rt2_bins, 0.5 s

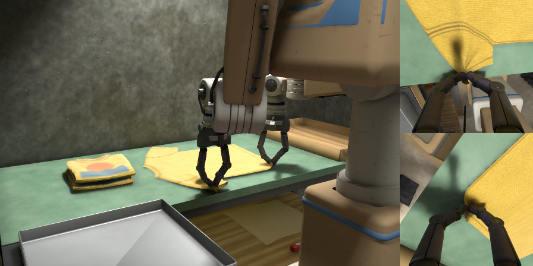R 427 -132 827, 0 0 -100, 75 66 0, 0, tips 0 -6 146, 0 10 146. L 358 132 828, 0 0 -100, -7 -100 0, 0, tips 0 8 146, 0 -8 147. Base. Camera -389 614 1175, 84 -49 -24, -51 -86 1

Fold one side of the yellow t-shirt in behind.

0 122 129 127 128 128 129 255 128 128 128 128 128 128 120 128 128 128 128 130 255 128 128 128 128 128 128 128 128 128
